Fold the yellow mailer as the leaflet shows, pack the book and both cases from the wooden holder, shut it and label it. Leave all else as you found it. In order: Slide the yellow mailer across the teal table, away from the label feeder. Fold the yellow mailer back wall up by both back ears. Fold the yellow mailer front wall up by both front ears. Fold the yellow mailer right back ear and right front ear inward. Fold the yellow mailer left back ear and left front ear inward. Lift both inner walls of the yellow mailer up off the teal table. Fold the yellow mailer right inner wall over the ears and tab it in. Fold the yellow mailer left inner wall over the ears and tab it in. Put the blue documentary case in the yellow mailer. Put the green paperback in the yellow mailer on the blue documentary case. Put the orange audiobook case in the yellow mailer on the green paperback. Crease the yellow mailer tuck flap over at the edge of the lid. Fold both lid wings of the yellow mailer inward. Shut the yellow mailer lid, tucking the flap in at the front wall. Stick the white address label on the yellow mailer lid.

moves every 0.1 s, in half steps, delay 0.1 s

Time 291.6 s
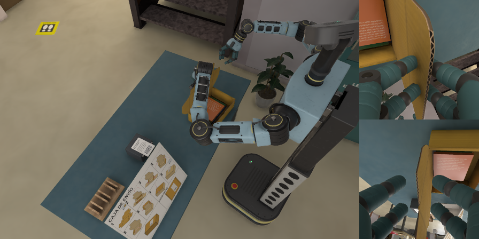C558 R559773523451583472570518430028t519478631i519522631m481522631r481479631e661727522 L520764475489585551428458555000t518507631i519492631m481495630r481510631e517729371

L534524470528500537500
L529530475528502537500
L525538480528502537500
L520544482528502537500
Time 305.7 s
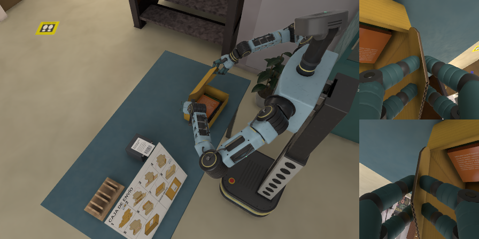C558 R546791516433575500528525408000t519493631i519507630m481509631r481494630e657738533 L502791451475575562404474493000t519508631i519494631m481492631r481507631e527737342

R505502478483540504500 L522504505510458485500
R503502477483540506500 L521502506510458485500
R501502477483540506500 L523502507510458485500
R501502477481540505500 L522502509512460486500
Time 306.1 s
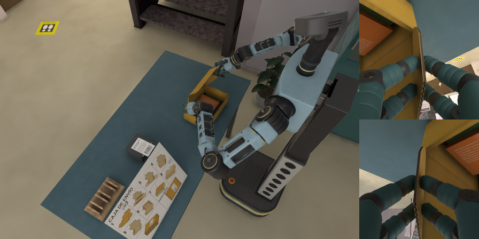C558 R547791513433574509506517402000t519493631i519507630m481509631r481494630e656743530 L505791451467574559406483469000t519508631i519494631m481492631r481506631e529742343

R499502476481540505500 L522502509512460486500
R499502476480538507500 L522502511515462484500
R499502476481538510500 L522502511517462485500
R497502475480538511500 L523502512519462486500
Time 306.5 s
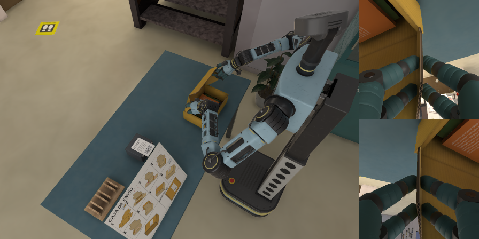C558 R547792510434573516484507401000t519493631i519507631m481508631r481494630e655749527 L508792452461573555415493448000t519508631i519494631m481492631r481506631e532747346

R497502475482538512500 L523502512518462488500
R497502475481536514500 L523502513520462489500
R497502475483536517500 L523504513522464489500
R497504475484534519500 L523504512525464493500e526536515
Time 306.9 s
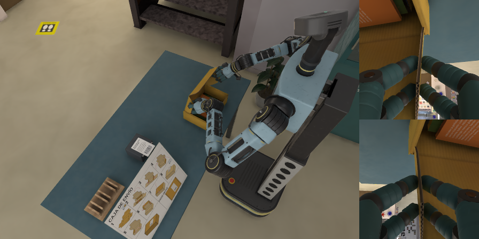C558 R546792507433571522464495407000t519493631i519507631m481508631r481494630e654755522 L511792454454571553427505431000t519508630i519494631m481492631r481506631e535753349

R502506475488532523500 L525508508527468496500
R510514476496522526500 L525514502526478506500
R516518476506512528500 L526520493524488516500
R522522479512504529500m500486494r500509496 L527524487521496523500t500493498m500514493
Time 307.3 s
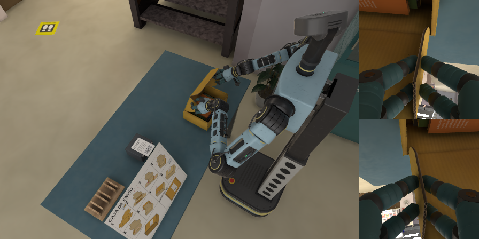C558 R546794504429564530450485414000t519494631i519508631m481509631r481494630e657760516 L514794455446564554440516422000t519507630i519494631m481492631r481506630e540758349

R523526479517500528500 L528526485519500527500
R523528481519498527500e538510474 L526528484519500527500
R522530483519498527500 L525530486519500527500
R522530483519500527500 L523530486519500527500
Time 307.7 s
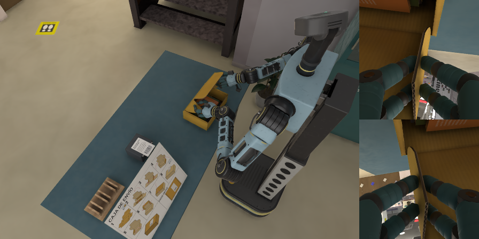C558 R549797501422551535452484414000t519494631i519508631m481508631r481494630e662762513 L517797454438552559439515422000t519507631i519493631m481492631r481506630e545760345

R521532485517500526500 L522532487519502527500
R519532484517500526500 L520532489519502527500
R519532486517498526500 L520534489518502529500
R516534487519498527500 L519534490517500528500
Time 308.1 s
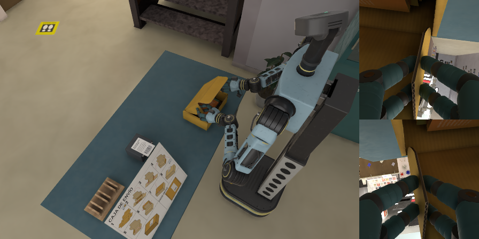C558 R552802499415534540454487412000t519494631i519508631m481508631r481494630e667764506 L521802451431534564436514424000t519507631i519493631m481492631r481506630e553764343

R516534487519500527500 L517534490517500526500
R513536488519500527500 L516536492517500526500
R511534489517500526500 L514534493517500526500
R508524490511498520500 L510524496514502519500
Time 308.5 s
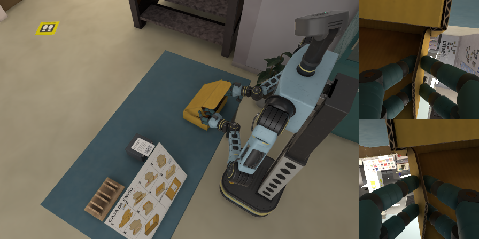C558 R555808498411516542456489411000t519494631i519508631m481508631r481494630e667767501 L523808450427517566435511425000t519507631i519493631m481492631r481506630e558767345

L507512499
hold
L502500501501500503500
hold
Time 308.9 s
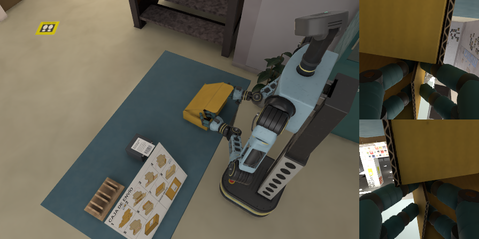C558 R555810497410509542457489410000t519494631i519508631m481508631r481493630e666768500 L524810449427509568433511426000t519507631i519493631m481492631r481507631e559768346

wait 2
R500498500t500504499i500493497m500493497r500505498
Rt500499500i500499500m500499500r500499500
Rt500498500i500502500m500502500r500498500
Rt500496500i500504500m500504500r500496500
